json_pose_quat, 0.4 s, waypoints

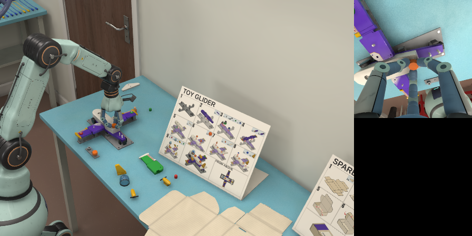R 430 63 71, 0 0 -100, -79 -62 0, 17, tips 0 -16 147, 15 9 146, -14 9 147. Base. Camera -409 -1443 1300, 51 64 -57, 79 -62 0
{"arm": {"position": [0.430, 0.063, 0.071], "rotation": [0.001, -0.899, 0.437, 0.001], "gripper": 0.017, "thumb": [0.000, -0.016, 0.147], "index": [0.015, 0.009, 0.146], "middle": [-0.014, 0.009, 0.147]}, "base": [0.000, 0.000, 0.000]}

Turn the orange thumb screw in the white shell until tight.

{"arm": {"position": [0.429, 0.063, 0.071], "rotation": [-0.002, -0.823, 0.567, 0.001], "gripper": 0.003, "thumb": [0.000, -0.005, 0.142], "index": [0.002, 0.002, 0.139], "middle": [-0.003, -0.001, 0.140]}}
